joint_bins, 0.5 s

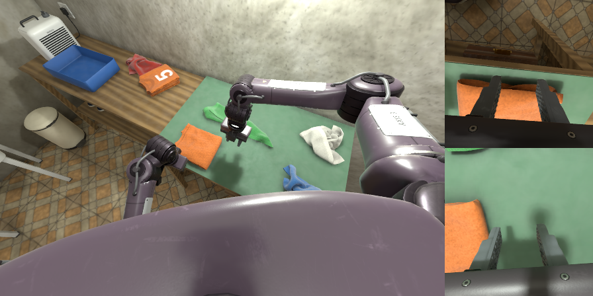R joints 73 33 -95 91 -73 -17 3, 470 -124 100, 5 1 -100, -60 -80 -4, 42. L joints -11 2 -12 115 -31 -95 10, 403 126 96, 18 1 -98, 53 84 10, 43. Torso joints 796. Base. Head -10 62. Camera 118 -12 728, 46 -8 -88, -17 -99 0

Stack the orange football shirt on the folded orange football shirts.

124 118 130 106 140 138 112 98 148 138 93 109 136 127 152 99 128 128 128 128 128 128
